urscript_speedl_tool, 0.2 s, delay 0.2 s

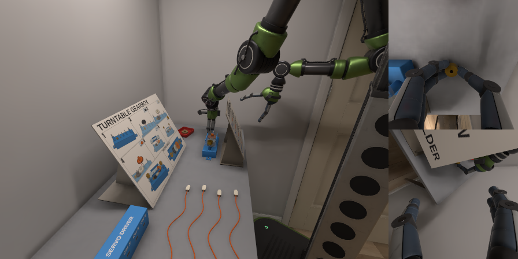R 311 271 921, -63 71 31, -63 -71 32, 126, tips 0 -75 146, 12 74 147, -12 74 147. L 106 420 951, 0 100 0, 29 0 96, 14, tips 0 15 144, 12 -16 146, -12 -17 146. Base. Camera 443, 0 39 92, 100 -1 0

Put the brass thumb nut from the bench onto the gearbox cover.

speedl(in_tool([0.000, 0.000, 0.000, 0.00, 0.00, 0.00]), a=5) # right
rq_move(0) # right
set_thumb([0.000, 0.000, 0.000]) # right
set_index([0.000, 0.000, 0.000]) # right
set_middle([0.000, 0.000, 0.000]) # right
speedl(in_tool([0.000, 0.000, 0.000, 0.00, 0.00, 0.00]), a=5) # left
rq_move(254) # left
set_thumb([0.000, 0.000, 0.000]) # left
set_index([0.000, 0.000, 0.000]) # left
set_middle([0.000, 0.000, 0.000]) # left
set_base([0.000, 0.000, 0.00])
